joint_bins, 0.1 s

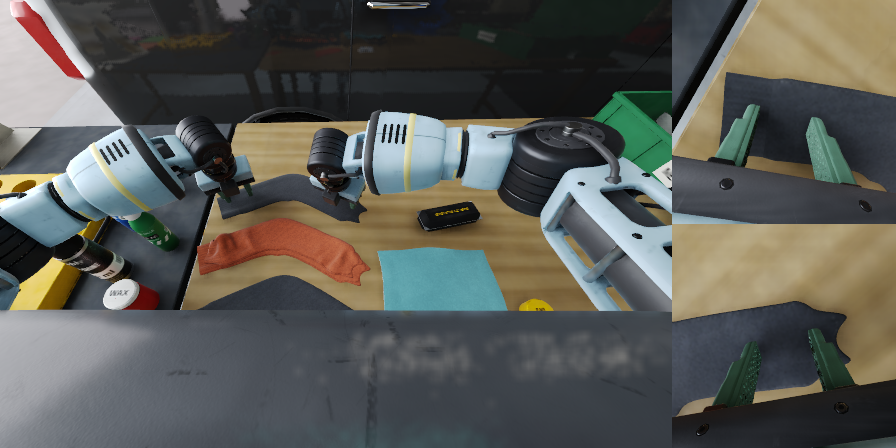R joints 104 8 -102 81 -114 81 106, 545 -18 28, 27 -15 -95, -46 -89 1, 46. L joints 86 42 -73 94 -123 85 73, 563 256 28, 22 9 -97, 39 -92 0, 46. Torso joints 442. Base. Head 0 58. Camera 164 0 520, 53 0 -85, 0 -100 0

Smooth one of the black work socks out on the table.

127 128 128 127 127 127 128 108 127 128 128 127 127 127 128 107 128 128 128 128 128 128
